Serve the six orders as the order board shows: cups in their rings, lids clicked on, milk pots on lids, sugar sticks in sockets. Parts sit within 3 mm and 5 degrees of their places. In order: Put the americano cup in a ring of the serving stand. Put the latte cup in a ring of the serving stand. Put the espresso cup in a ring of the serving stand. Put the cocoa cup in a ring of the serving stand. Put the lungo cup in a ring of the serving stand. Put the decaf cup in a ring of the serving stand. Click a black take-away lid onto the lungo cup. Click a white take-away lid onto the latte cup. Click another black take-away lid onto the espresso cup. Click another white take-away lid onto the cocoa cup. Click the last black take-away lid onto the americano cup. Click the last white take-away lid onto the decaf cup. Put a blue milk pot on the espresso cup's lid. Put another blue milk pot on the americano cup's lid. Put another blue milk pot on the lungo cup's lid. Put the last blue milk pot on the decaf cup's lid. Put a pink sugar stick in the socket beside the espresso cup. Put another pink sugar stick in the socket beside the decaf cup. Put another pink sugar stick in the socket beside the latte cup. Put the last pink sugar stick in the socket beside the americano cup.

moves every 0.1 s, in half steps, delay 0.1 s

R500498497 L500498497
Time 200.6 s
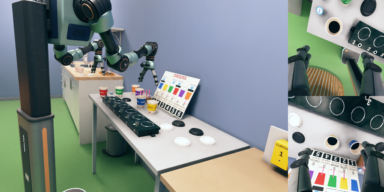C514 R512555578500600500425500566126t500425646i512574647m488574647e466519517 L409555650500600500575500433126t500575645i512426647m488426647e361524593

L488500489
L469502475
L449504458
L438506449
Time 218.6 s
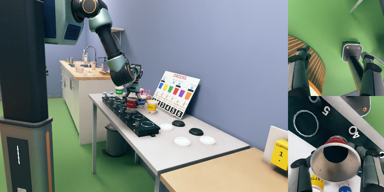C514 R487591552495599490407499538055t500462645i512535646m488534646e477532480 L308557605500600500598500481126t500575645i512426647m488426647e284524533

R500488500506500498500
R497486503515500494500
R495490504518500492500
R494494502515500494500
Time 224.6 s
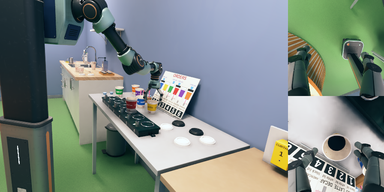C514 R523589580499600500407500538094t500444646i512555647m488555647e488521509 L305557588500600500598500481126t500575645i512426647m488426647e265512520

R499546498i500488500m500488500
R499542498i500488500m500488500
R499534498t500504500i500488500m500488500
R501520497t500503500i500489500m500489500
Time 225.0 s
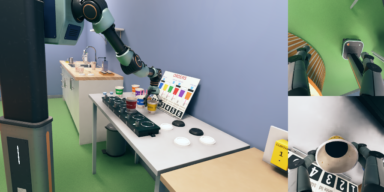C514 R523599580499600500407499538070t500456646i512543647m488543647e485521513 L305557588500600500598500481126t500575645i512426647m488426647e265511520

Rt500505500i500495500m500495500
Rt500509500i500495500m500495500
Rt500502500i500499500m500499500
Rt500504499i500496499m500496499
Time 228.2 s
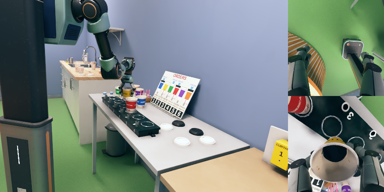C514 R473583594500600500407500538054t500461645i512532646m488532646e456532516 L304557588500600500598500481126t500575645i512426647m488426647e265512520

R444510543
R464514528
R485510511
hold
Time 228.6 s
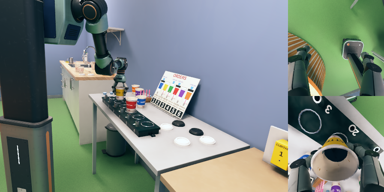C514 R461586604500600499407500538053t500461645i512532646m488532646e447528526 L304557588500600500598500481126t500575645i512426647m488426647e265511520

hold
hold
hold
hold
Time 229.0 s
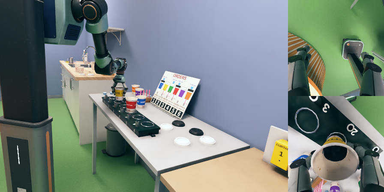C514 R460586604500600500408500538053t500461645i512532646m488531646e447528526 L304557588500600500598500481126t500575645i512426647m488426647e265511520

hold
hold
R503498497
hold
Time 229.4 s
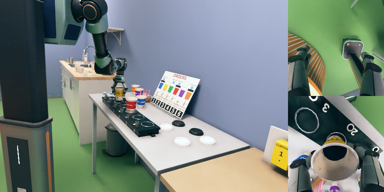C514 R460586605500600500407500538053t500461645i512532646m488531646e447528526 L304557588500600500598500481126t500575645i512426647m488426647e265511520

hold
hold
hold
hold
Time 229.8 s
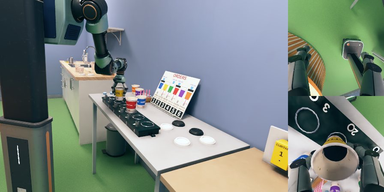C514 R460586604500600500408500538053t500461645i512532646m488531646e447528526 L304557588500600500598500481126t500575645i512426647m488426647e265511520

R494508502
R490518507
R492524506
R498520501t500505500i500496500
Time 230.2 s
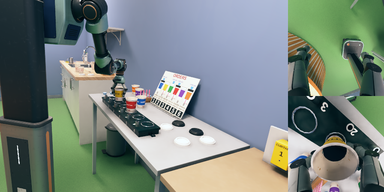C514 R459589605500600500408500538053t500461645i512532646m488531646e446528527 L304557588500600500598500481126t500575645i512426647m488426647e265511520

R503512497t500502500i500499500m500499500
R503502497502500499500t500499500i500501500m500501500
Rt500498500i500502500m500502500
R500498496t500497500i500503500m500504500
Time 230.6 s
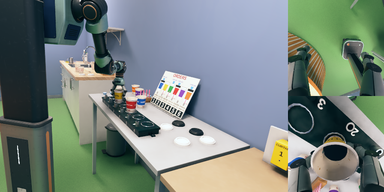C514 R459592606500600500408500538055t500461645i512533647m488532646e446527527 L304557588500600500598500481126t500575645i512426647m488426647e265511520

Rt500496500i500504500m500505500
Rt500488500i500514500m500515500
Rt500486500i500518500m500518500
Rt500490500
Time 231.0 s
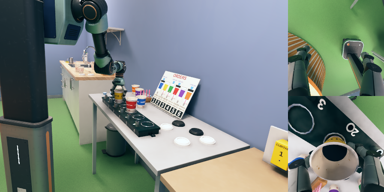C514 R459592605500600500408500538062t500457645i512536647m488536646e446528527 L304557588500600500598500481126t500575645i512426647m488426647e265511520

Rm500509500
hold
hold
hold
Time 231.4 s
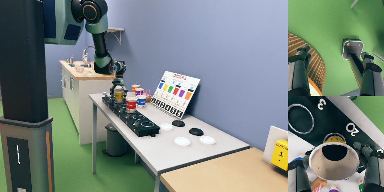C514 R459592605500600500408500538090t500445645i512553647m488553646e446528527 L304557588500600500598500481126t500575645i512426647m488426647e265511520

hold
hold
hold
R501476497
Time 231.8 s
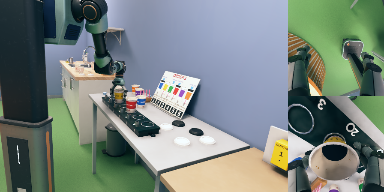C514 R459592605500600500408500538090t500445645i512553647m488553647e446528527 L304557588500600500598500481126t500575645i512426647m488426647e265511520

R501452497
R502430499
R501424497t500498500i500502500m500502500
R501426497
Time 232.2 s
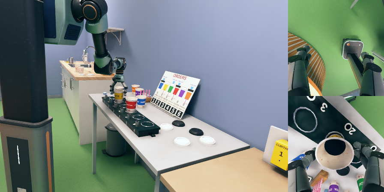C514 R459584606500600500408500538090t500445645i512553647m488553647e446528527 L304557588500600500598500481126t500575645i512426647m488426647e265511520

R501440497t500499500
R501466497
hold
R501498497
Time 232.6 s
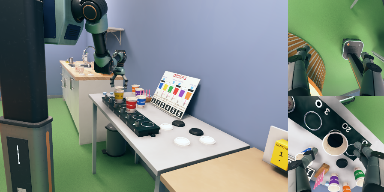C514 R459572606500600501408500538093t500444645i512554647m488555647e445527528 L304557588500600500598500481126t500575645i512426647m488426647e265511520

hold
hold
B504500500
B511500500
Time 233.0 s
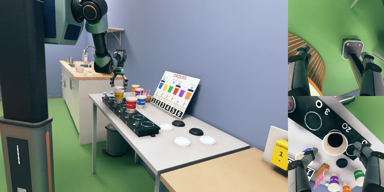C514 R459571606500600500408500538093t500444645i512554647m488555647e446527528 L304557588500600500598500481126t500575645i512426647m488426647e265511520

B520499500
B528498500
B537498500
B543499500
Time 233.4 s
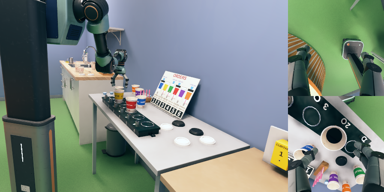C514 R460571612500600500408500538093t500444645i512554647m488555647e447527535 L306557594501600501598500481126t500575645i512426647m488426647e267512527

B549498500
B554498500
B559497500
B563498500
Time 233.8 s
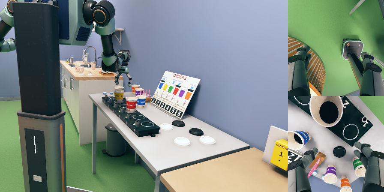C514 R465571632500600500408500538093t500444645i512554647m488555647e452527554 L310557614500600500598500481126t500575645i512426647m488426647e272512546

B564497500
B566497500
B567497501
B568498501
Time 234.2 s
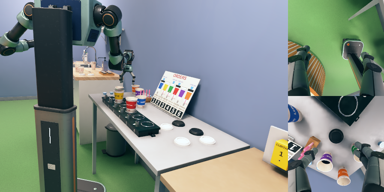C514 R471572658500600500408500538093t500444645i512554647m488555647e458527580 L317557640500600500598500481126t500575645i512426647m488426647e277512571

B563498500
B562497500
B558497500
B553498500
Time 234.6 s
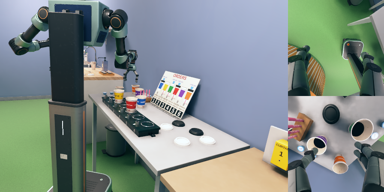C514 R477572684500600500407500538093t500444645i512554647m488555647e464527606 L322557666500600500598500481126t500575645i512426647m488426647e283511598

B548498500
B541498500
B533499500
B525499500
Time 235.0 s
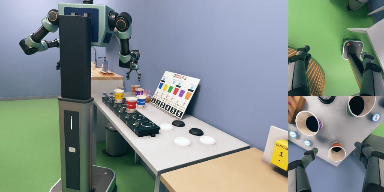C514 R482572704500600500407500538093t500444645i512554647m488555647e468527626 L327557686500600500598500481126t500575645i512426647m488426647e288511617

B518499500
B509499500
hold
hold
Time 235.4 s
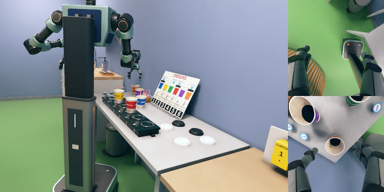C514 R483572711500600500407500538093t500444645i512554647m488555647e470527633 L329557694500600500598500481126t500575645i512426647m488426647e289511625

hold
hold
hold
hold
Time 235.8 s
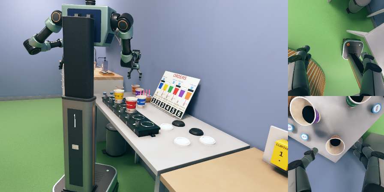C514 R483571711500600500407500538093t500444645i512554647m488555647e470527634 L329557693500600500598500481126t500575645i512426647m488426647e290511625

hold
hold
hold
hold
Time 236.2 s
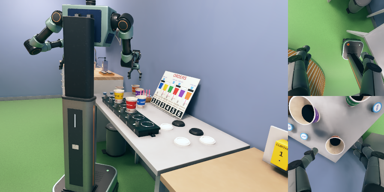C514 R484572711500600500407500538093t500444645i512554647m488555647e470527634 L329557694500600500598500481126t500575645i512426647m488426647e290511625

R511488511
R520482522
R523508525
R520546517
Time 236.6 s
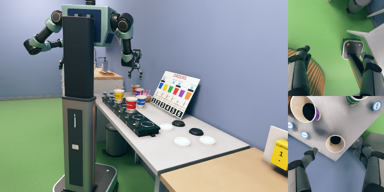C514 R485570713500600500407500538093t500444645i512554647m488555647e472525636 L329557693500600500598500481126t500575645i512426647m488426647e290511625

R512564508
R505560502
R502536499
hold
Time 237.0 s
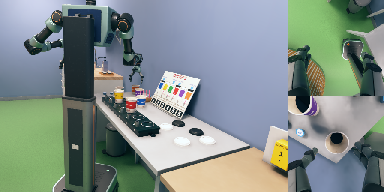C514 R488581716500600500407500538093t500444645i512555647m488555647e474524638 L329557694500600500598500481126t500575645i512426647m488426647e290511625

hold
hold
R500518496
R498538494
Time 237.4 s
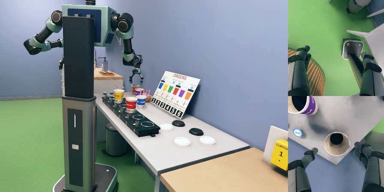C514 R488582716500600500407500538093t500444645i512555647m488555647e474524638 L329557693500600500598500481126t500575645i512426647m488426647e290511625

R498550494
R500548496t500505500i500496500m500496500
R501548497t500513500i500488500m500488500
R501546497i500488500m500488500
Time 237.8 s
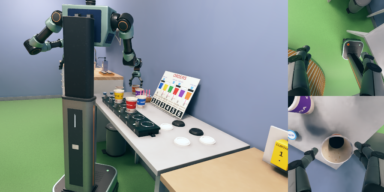C514 R487592716500600500407500538092t500445645i512554647m488554647e474524638 L329557693500600500598500481126t500575645i512426647m488426647e290511625

R501542497i500488500m500488500
R501538497t500504500i500488500m500488500
R501520497t500503500i500489500m500489500
Rt500505500i500495500m500495500
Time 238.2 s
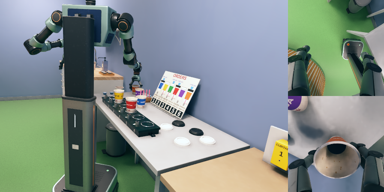C514 R487601716500600500407500538066t500457645i512540647m488540647e474522640 L329557694500600500598500481126t500575645i512426647m488426647e290511625

Rt500509500i500496500m500496500
R501498497t500502500i500498500m500498500
Rt500504499i500495499m500495499
Rt500504499i500494499m500494499
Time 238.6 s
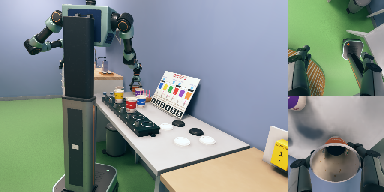C514 R487602716500600500407500538058t500460646i512535647m488535647e474522640 L329557693500600500598500481126t500575645i512426647m488426647e290511625

Rt500507499i500493499m500493499
hold
hold
hold
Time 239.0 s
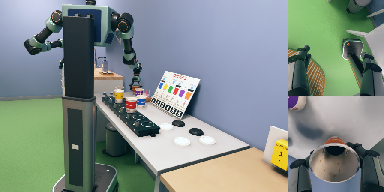C514 R487602716500600500407500538055t500460645i512533646m488533646e474522640 L329557694500600500598500481126t500575645i512426647m488426647e290511625

R501484497
R501466497
R502436495
R502412488
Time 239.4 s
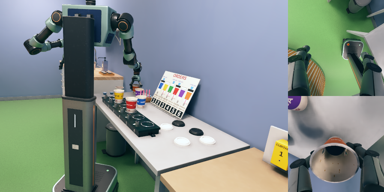C514 R487599716500600500407500538055t500461645i512532646m488532646e474523639 L329557694500600500598500481126t500575645i512426647m488426647e290511625

R502394480
R501388467
R502400449
R503420434
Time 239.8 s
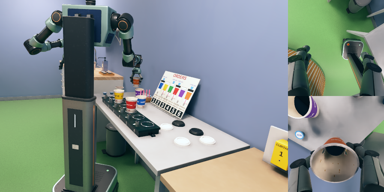C514 R487579713500600501407500538054t500461645i512532646m488532646e473527634 L329557693500600500598500481126t500575645i512426647m488426647e290511625

R504450431
R503476440
R502492464
Rt500507499i500494499m500495499
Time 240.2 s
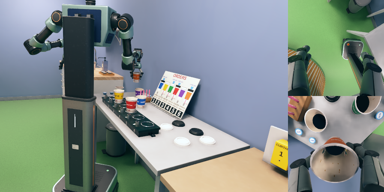C514 R488568700500600501407500538054t500461645i512532646m488532646e473532625 L329557693500600500598500481126t500575645i512426647m488426647e290511625

hold
hold
hold
R500498496 B499500496
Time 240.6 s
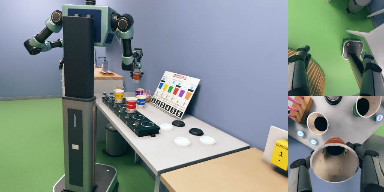C514 R488568699500600500407500538053t500461645i512532646m488532646e474532624 L329557694500600500598500481126t500575645i512426647m488426647e290512625

B498501490
B497502482
B497502475
B495503467
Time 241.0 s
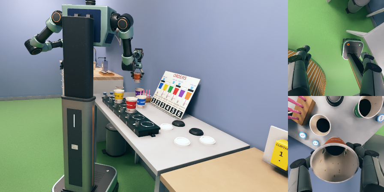C514 R490567696500600500408500540053t500461645i512532646m488532646e474532621 L331557695500600500598500479126t500575645i512426647m488426647e290511627

B494504460
B493505453
B493505446
B491505441
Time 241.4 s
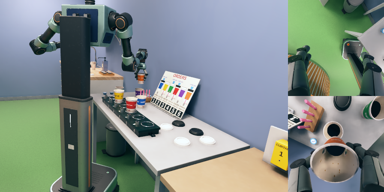C514 R500568684500600500414500550053t500461645i512532646m488532646e476532611 L342557701500600500595500468126t500575645i512426647m488426647e294511638

B490506434
B490507430
B490507425
B489507421
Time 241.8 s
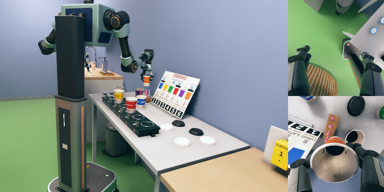C514 R514568662500600500424500565053t500461645i512532646m488532646e477532595 L361557707500600500587500451126t500575645i512426647m488426647e303511654

B488508418
B488508417
B488508415
B487508413
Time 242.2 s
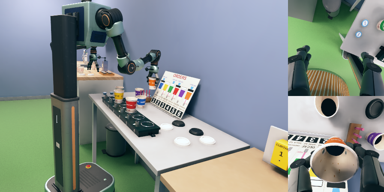C514 R525568630500600500441500581053t500461645i512532646m488532646e473532574 L387557710500600500574500432126t500575645i512426647m488426647e318511672

B487509412
B487509411
B488509411
B488509413
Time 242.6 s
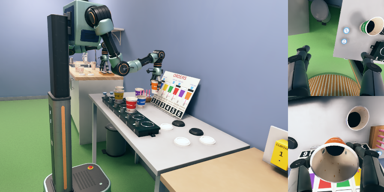C514 R528568595500600500463500593053t500461645i512532646m488532646e464532553 L414557706500600500554500416126t500575645i512426647m488426647e338511687

B488508416
B488507420
B489507420
B490507427
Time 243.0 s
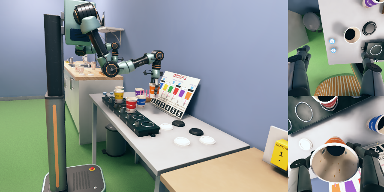C514 R522568560500600500487500599053t500461645i512532646m488532646e450532535 L439557696500600500532500405126t500575645i512426647m488426647e361512696

B490507432
B490506437
B491506441
B492505446
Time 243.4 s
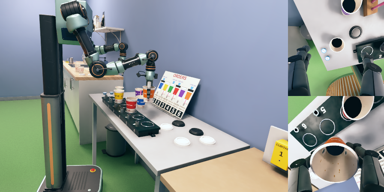C514 R512568534500600500507500600053t500461645i512532646m488532646e436532524 L457557683500600500513500401126t500575645i512426647m488426647e380512699

B494504455
B495503461
B495503469
B496502475
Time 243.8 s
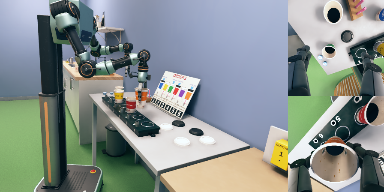C514 R501568517500600500521500598053t500461645i512532646m488532646e425532518 L468557673500600500499500400126t500575645i512426647m488426647e394512699

B497502483
B499501491
hold
hold
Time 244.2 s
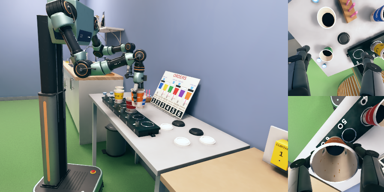C514 R496567511500600500526500596053t500461645i512532646m488532646e420532516 L472557668500600500493500400126t500575645i512426647m488426647e399511699

hold
hold
hold
hold
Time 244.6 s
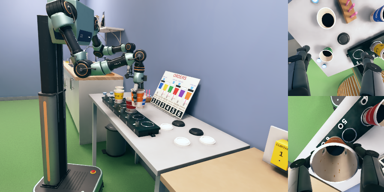C514 R497568511500600500526500596053t500461645i512532646m488532646e420532516 L472557668500600500493500400126t500575645i512426647m488426647e399511699

R510488491
R527480484
R548482472
R561496464
